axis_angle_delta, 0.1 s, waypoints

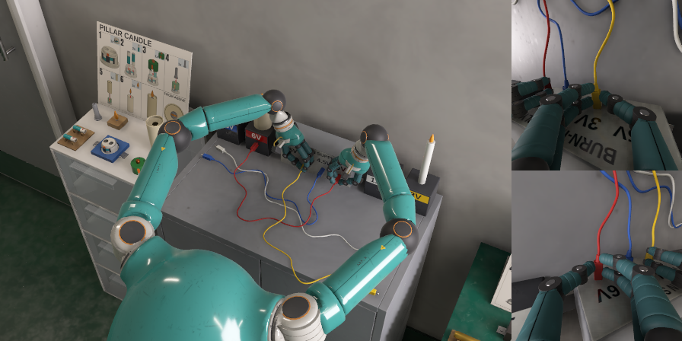R 635 -85 47, 1 39 -92, -7 92 39, 5, tips 0 -10 144, 12 12 146, -12 14 146. L 635 36 49, 1 -41 -91, 10 91 -41, 5, tips 0 11 144, 12 -11 146, -12 -11 147. Base. Camera -562 -539 1424, 59 36 -72, 50 -87 -3

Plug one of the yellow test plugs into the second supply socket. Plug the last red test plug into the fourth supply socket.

right position: 0.1 0.1 0.0; rotation: -0.11 -0.33 0.94 0.9; gripper: 1.9; thumb: 0.0 -1.2 0.0; index: 0.0 1.0 0.0; middle: 0.0 0.9 0.0
left position: -0.1 0.0 0.0; rotation: 0.46 0.03 0.89 0.4; gripper: 1.6; thumb: 0.0 1.0 0.0; index: 0.0 -1.0 -0.1; middle: 0.0 -1.0 -0.1
base: 0.0 0.1 0.0
